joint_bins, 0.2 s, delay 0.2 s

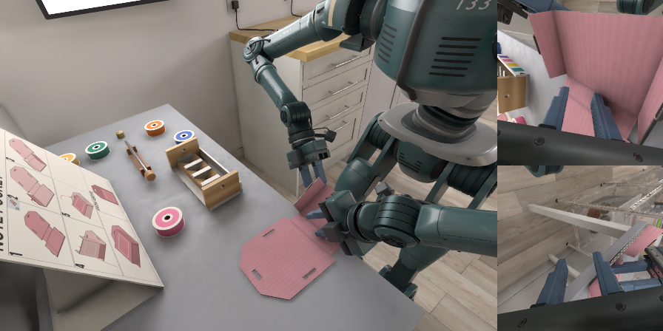R joints 42 59 -87 131 -140 32 -104, 295 -60 791, 21 69 -69, -14 72 68, 36. L joints 81 42 -117 112 -87 20 -120, 379 24 809, 4 -71 -70, -3 70 -71, 32. Torso joints 368. Camera 677 289 1293, -38 -68 -63, -84 54 -9

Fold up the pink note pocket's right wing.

120 127 127 125 120 124 129 84 128 128 128 128 128 128 128 75 128
